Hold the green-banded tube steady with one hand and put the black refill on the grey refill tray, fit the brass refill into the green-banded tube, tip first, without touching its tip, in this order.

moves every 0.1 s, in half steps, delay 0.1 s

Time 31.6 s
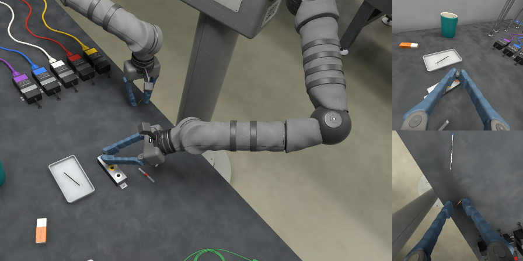C551 R496728456500600500411500455025e426646498 L477719396413550499499500600005e613659395

R506530502503468499500
R506530502503468499500
R508530503503468499500e506514496
R507530505503470499500e505514498
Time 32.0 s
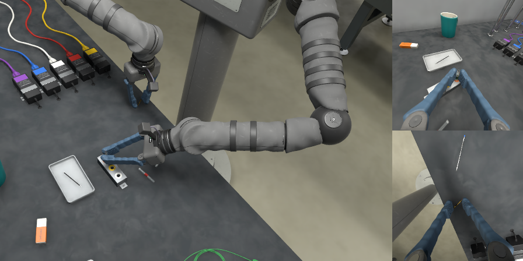C551 R496728456500600500417500444025e426645498 L477719396413550499499500600005e612659395

R507530505503470499500
R507530505503470499500
R506530507503470499500
R506530507503468499500
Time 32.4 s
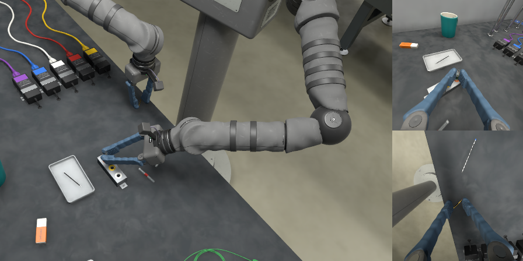C551 R497728456500600500426500433025e427644497 L477719396413550499499500600005e612659395

R506530507503468499500
R506530507503470499500
R506530507503470499500
R505530508503470499500
